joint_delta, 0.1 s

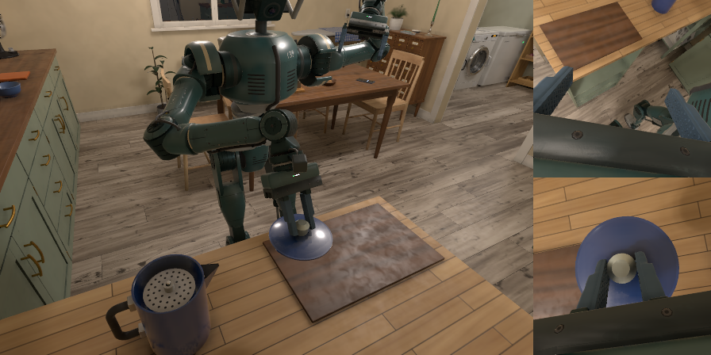R joints 71 34 -58 86 -130 85 42, 634 -202 214, 53 0 -85, 0 -100 -1, 31. L joints 90 96 -29 137 -45 80 15, 254 230 445, 49 -56 -67, -70 -71 9, 110. Torso joints 449. Base. Camera 991 -479 637, -73 39 -57, 46 89 3

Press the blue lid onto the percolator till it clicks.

R496556518512507509509469 L500501500500500500499500 B500500500
